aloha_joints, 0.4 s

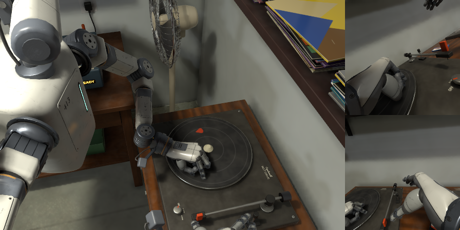R joints -33 107 10 108 20 18 116, 470 -212 205, 15 72 -68, 96 7 28, 96, tips 15 -12 123, 21 106 124, 4 106 125, -13 107 122, -28 104 102. L joints 34 35 -85 115 -37 -66 101, 435 3 29, 55 -27 -79, -82 2 -58, 0, tips 21 -44 80, 17 -48 125, 6 -43 74, -10 -40 67, -22 -39 60. Torso joints 583. Camera 393 -478 847, -7 66 -75, 99 10 0
[0.589, 0.612, -1.478, 2.004, -0.654, -1.151, 1.768, 0.00, 0.021, -0.044, 0.080, 0.017, -0.048, 0.125, 0.006, -0.043, 0.074, -0.010, -0.040, 0.067, -0.022, -0.039, 0.060, -0.582, 1.876, 0.183, 1.885, 0.357, 0.306, 2.025, 1.00, 0.015, -0.012, 0.123, 0.021, 0.106, 0.124, 0.004, 0.106, 0.125, -0.013, 0.107, 0.122, -0.028, 0.104, 0.102, 0.583]

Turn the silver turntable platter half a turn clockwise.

[0.581, 0.617, -1.486, 2.012, -0.655, -1.162, 1.766, 0.00, 0.022, -0.045, 0.081, 0.017, -0.044, 0.124, 0.006, -0.043, 0.074, -0.010, -0.040, 0.066, -0.022, -0.039, 0.060, -0.580, 1.880, 0.181, 1.885, 0.357, 0.307, 2.028, 1.00, 0.015, -0.012, 0.123, 0.021, 0.106, 0.124, 0.004, 0.106, 0.125, -0.013, 0.107, 0.122, -0.028, 0.104, 0.102, 0.582]
